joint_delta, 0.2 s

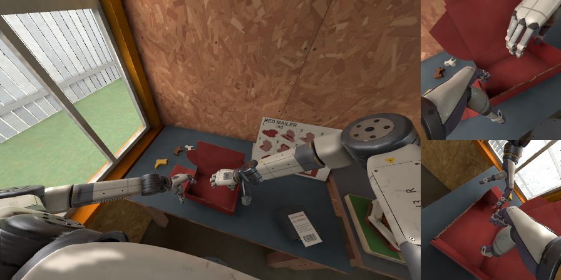R joints 93 7 -142 95 14 -1 63, 443 54 94, 14 2 -99, -9 100 1, 64, tips 15 7 124, 21 86 125, 4 86 126, -12 87 122, -27 89 109. L joints 9 65 -54 115 25 -28 63, 390 215 63, -7 -37 -93, -99 15 2, 96, tips 15 13 123, 21 -105 125, 1 -97 126, -10 -118 117, -28 -104 103. Torso joints 835. Camera 127 24 748, 67 20 -72, 28 -96 0

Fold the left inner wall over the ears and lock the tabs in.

R454416459370537603551501t500500500i500500500m500500500r500500500l500500500 L500498500500499499500500t500501500i500500500m502490499r498510504l500499499
